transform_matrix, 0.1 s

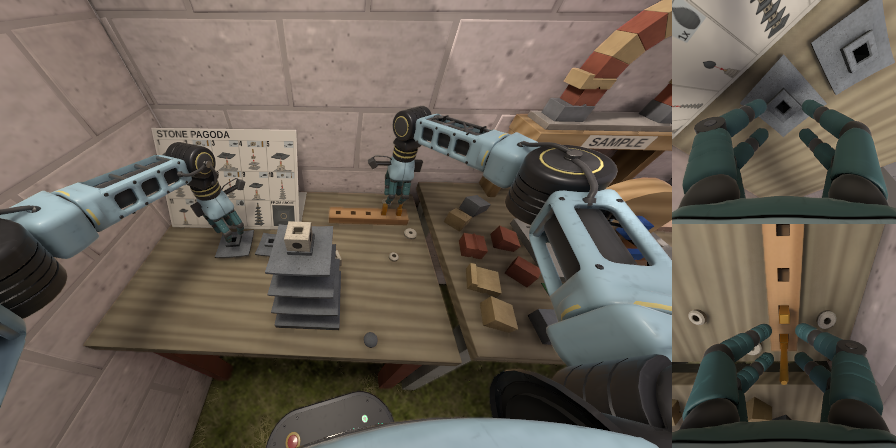R 606 -315 806, 0 0 -100, 96 -27 0, 24, tips 18 -20 131, 19 20 131, -19 20 131, -19 -20 131. L 606 178 777, 0 0 -100, -80 -60 0, 36, tips 19 26 131, 19 -26 131, -19 -26 131, -19 26 131. Base. Camera 132 -19 1253, 66 -16 -74, -23 -97 0
right matrix: 0.269 0.963 0.002 0.606 0.963 -0.269 0.002 -0.315 0.003 0.001 -1.000 0.806; gripper: 0.024; thumb: 0.018 -0.020 0.131; index: 0.019 0.020 0.131; middle: -0.019 0.020 0.131; ring: -0.019 -0.020 0.131
left matrix: 0.596 -0.803 0.000 0.606 -0.803 -0.596 0.001 0.178 0.000 0.000 -1.000 0.777; gripper: 0.036; thumb: 0.019 0.026 0.131; index: 0.019 -0.026 0.131; middle: -0.019 -0.026 0.131; ring: -0.019 0.026 0.131
base: 0.000 0.000 0.000

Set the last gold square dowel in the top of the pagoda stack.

right matrix: 0.269 0.963 0.002 0.607 0.963 -0.269 0.002 -0.314 0.003 0.002 -1.000 0.790
left matrix: 0.596 -0.803 0.000 0.606 -0.803 -0.596 0.001 0.178 -0.001 0.000 -1.000 0.777; thumb: 0.019 0.027 0.131
